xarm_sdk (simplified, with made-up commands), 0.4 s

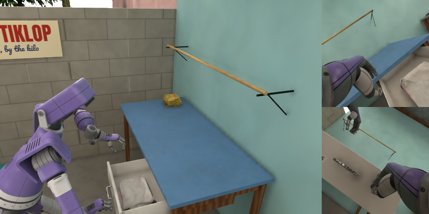R 323 -111 701, 76 11 -65, 64 10 76, 0, tips 14 42 124, 22 51 126, 5 51 125, -13 51 122. L 446 186 887, 42 -7 -91, -89 15 -42, 36, tips 15 -21 124, 21 -72 126, 4 -72 125, -13 -73 122. Base. Camera 241 -1147 1804, 31 85 -42, 94 -33 3
right.set_servo_cartesian([323.1, -110.9, 700.9, 130.3, 0.2, 98.2])
right.set_gripper_position(0)
right.move_thumb(14.4, 41.8, 123.5)
right.move_index(21.8, 51.3, 125.8)
right.move_middle(4.7, 50.7, 125.2)
right.move_ring(-12.7, 50.7, 121.9)
left.set_servo_cartesian([445.5, 186.2, 886.5, -155.0, 0.1, -99.6])
left.set_gripper_position(317)
left.move_thumb(15.2, -21.4, 124.2)
left.move_index(20.9, -72.2, 125.7)
left.move_middle(3.8, -72.4, 125.2)
left.move_ring(-12.6, -73.2, 121.8)
base.move(0.0, 0.0, 0.0)

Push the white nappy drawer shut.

right.set_servo_cartesian([324.1, -111.1, 701.2, 130.2, 0.2, 98.2])
right.move_thumb(15.1, 45.4, 122.9)
right.move_index(21.1, 48.9, 124.9)
right.move_middle(4.7, 50.2, 125.0)
right.move_ring(-12.7, 51.1, 121.9)
left.set_servo_cartesian([445.1, 186.2, 886.6, -155.0, 0.1, -99.6])
left.set_gripper_position(319)
left.move_thumb(15.4, -21.9, 124.2)
left.move_index(20.8, -71.5, 125.6)
left.move_middle(3.8, -72.9, 125.3)
left.move_ring(-12.6, -72.9, 121.8)
base.move(0.6, 0.0, 0.0)
